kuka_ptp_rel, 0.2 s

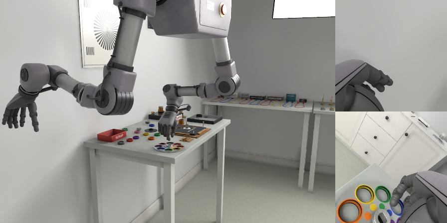R joints -14 15 100 51 -91 -101, 259 -257 40, 2 0 -100, -20 98 0, 31, tips 16 15 109, 24 78 110, 5 43 75, -11 40 66, -27 38 60. L joints 5 9 102 8 -70 2, 511 317 190, 0 0 -100, -100 0 0, 96, tips 15 12 123, 26 -105 124, 5 -106 125, -16 -106 122, -40 -102 103. Torso joints 653. Base. Camera -478 850 434, 55 -81 -19, -83 -56 0

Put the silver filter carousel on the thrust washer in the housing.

R: PTP_REL {A1 2.73, A2 -4.19, A3 -3.91, A4 -5.84, A5 -5.21, A6 -8.81}
R: GRIP(30.4)
L: PTP_REL {A1 -0.05, A2 -0.10, A3 0.02, A4 -0.06, A5 0.01, A6 -0.01}
